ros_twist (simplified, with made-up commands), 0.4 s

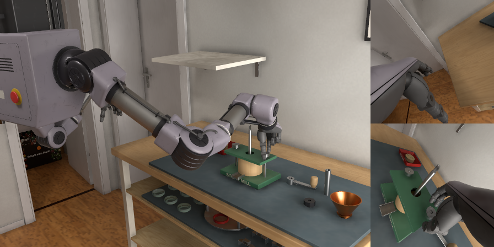R 517 -527 130, 1 -3 -100, 95 30 0, 50, tips 15 14 124, 23 79 125, 5 79 125, -11 40 66, -27 38 59. L 555 281 150, 0 0 -100, -100 0 0, 96, tips 15 12 123, 26 -105 124, 5 -106 125, -16 -106 122, -40 -102 103. Base. Camera -636 -1012 641, 77 55 -30, 57 -82 -5

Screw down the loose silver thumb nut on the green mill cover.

right_twist: {linear: {x: 0.058, y: 0.057, z: -0.002}, angular: {x: 0.03, y: 0.03, z: 0.00}}
right_gripper: {position: 0.050}
right_thumb: {thumb_x: 0.000, thumb_y: 0.000, thumb_z: 0.000}
right_index: {index_x: 0.000, index_y: 0.000, index_z: 0.000}
right_middle: {middle_x: 0.000, middle_y: 0.000, middle_z: 0.000}
right_ring: {ring_x: 0.000, ring_y: 0.000, ring_z: 0.000}
right_little: {little_x: 0.000, little_y: 0.000, little_z: 0.000}
left_twist: {linear: {x: 0.000, y: 0.000, z: 0.000}, angular: {x: 0.00, y: 0.00, z: 0.00}}
left_gripper: {position: 0.096}
left_thumb: {thumb_x: 0.000, thumb_y: 0.000, thumb_z: 0.000}
left_index: {index_x: 0.000, index_y: 0.000, index_z: 0.000}
left_middle: {middle_x: 0.000, middle_y: 0.000, middle_z: 0.000}
left_ring: {ring_x: 0.000, ring_y: 0.000, ring_z: 0.000}
left_little: {little_x: 0.000, little_y: 0.000, little_z: 0.000}
cmd_vel: {linear: {x: 0.000, y: 0.000}, angular: {z: 0.000}}
